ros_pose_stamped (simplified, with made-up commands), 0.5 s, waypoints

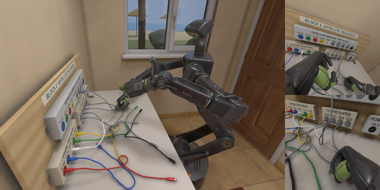R 459 292 2, -28 41 -87, 82 57 0, 0, tips 17 40 107, 19 53 109, 7 43 75, -10 40 66, -22 39 60. L 342 447 260, 54 -63 -57, -76 -65 1, 10, tips 18 -30 106, 17 -65 108, 6 -43 74, -10 -40 66, -21 -39 60. Base. Camera 56 1074 574, 28 -85 -45, -94 -33 3
right_pose: {position: {x: 0.4588, y: 0.2918, z: 0.0017}, orientation: {x: -0.451, y: -0.855, z: -0.117, w: 0.228}}
right_gripper: {position: 0.0000}
right_thumb: {thumb_x: 0.0173, thumb_y: 0.0404, thumb_z: 0.1072}
right_index: {index_x: 0.0189, index_y: 0.0527, index_z: 0.1087}
right_middle: {middle_x: 0.0065, middle_y: 0.0435, middle_z: 0.0748}
right_ring: {ring_x: -0.0099, ring_y: 0.0401, ring_z: 0.0665}
right_little: {little_x: -0.0215, little_y: 0.0393, little_z: 0.0598}
left_pose: {position: {x: 0.3419, y: 0.4470, z: 0.2604}, orientation: {x: 0.805, y: -0.367, z: 0.422, w: 0.196}}
left_gripper: {position: 0.0096}
left_thumb: {thumb_x: 0.0175, thumb_y: -0.0296, thumb_z: 0.1064}
left_index: {index_x: 0.0174, index_y: -0.0652, index_z: 0.1079}
left_middle: {middle_x: 0.0063, middle_y: -0.0431, middle_z: 0.0742}
left_ring: {ring_x: -0.0099, ring_y: -0.0399, ring_z: 0.0661}
left_little: {little_x: -0.0212, little_y: -0.0390, little_z: 0.0597}
base: {forward: 0.0000, left: 0.0000, turn_left: 0.000}

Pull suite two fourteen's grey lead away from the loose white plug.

right_pose: {position: {x: 0.4748, y: 0.2491, z: -0.0046}, orientation: {x: -0.454, y: -0.853, z: -0.117, w: 0.229}}
right_thumb: {thumb_x: 0.0186, thumb_y: 0.0475, thumb_z: 0.1023}
right_index: {index_x: 0.0202, index_y: 0.0459, index_z: 0.1040}
right_middle: {middle_x: 0.0066, middle_y: 0.0435, middle_z: 0.0694}
right_ring: {ring_x: -0.0099, ring_y: 0.0401, ring_z: 0.0612}
right_little: {little_x: -0.0201, little_y: 0.0393, little_z: 0.0550}
left_pose: {position: {x: 0.3416, y: 0.4466, z: 0.2607}, orientation: {x: 0.805, y: -0.368, z: 0.422, w: 0.197}}
left_gripper: {position: 0.0097}
left_thumb: {thumb_x: 0.0179, thumb_y: -0.0291, thumb_z: 0.1059}
left_index: {index_x: 0.0178, index_y: -0.0651, index_z: 0.1074}
left_middle: {middle_x: 0.0063, middle_y: -0.0432, middle_z: 0.0744}
left_ring: {ring_x: -0.0100, ring_y: -0.0400, ring_z: 0.0658}
left_little: {little_x: -0.0210, little_y: -0.0389, little_z: 0.0597}
base: {forward: 0.0001, left: 0.0000, turn_left: 0.000}
